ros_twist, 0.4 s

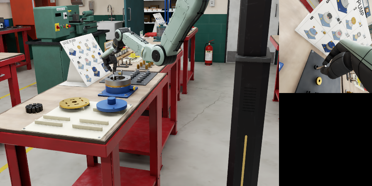R 667 -385 77, -6 -34 -94, 98 -19 1, 0, tips 19 46 148, 21 70 150, 9 53 76, -14 50 68. Base. Camera -105 1245 490, 33 -89 -30, -94 -34 -2

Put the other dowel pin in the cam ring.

twist: {linear: {x: -0.130, y: 0.143, z: 0.135}, angular: {x: -0.01, y: 0.00, z: 0.19}}
gripper: {position: 0.000}
thumb: {thumb_x: 0.000, thumb_y: 0.000, thumb_z: 0.000}
index: {index_x: 0.000, index_y: 0.000, index_z: 0.000}
middle: {middle_x: 0.000, middle_y: 0.000, middle_z: 0.000}
ring: {ring_x: 0.000, ring_y: 0.006, ring_z: -0.003}
cmd_vel: {linear: {x: 0.000, y: 0.000}, angular: {z: 0.000}}
